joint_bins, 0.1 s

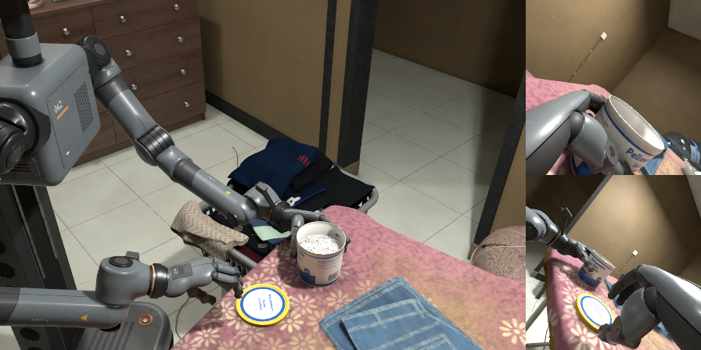R joints -22 69 -10 114 -49 0 107, 510 -293 69, 51 19 -84, 78 30 54, 42, tips 17 18 124, 26 76 125, 6 77 124, -15 77 121. L joints 33 -3 -33 57 12 1 84, 706 -142 63, 25 -95 -17, -97 -24 -10, 96, tips 16 10 123, 30 -113 120, 6 -105 124, -17 -100 121. Torso joints 612. Camera 668 -1021 859, -8 82 -56, 100 9 -1

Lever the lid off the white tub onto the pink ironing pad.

119 139 138 135 134 126 132 194 128 125 128 128 131 128 128 131 128 128 131 128 126 132 126 134 129 126 130 255 128 130 127 128 126 127 128 127 128 128 127 128 128
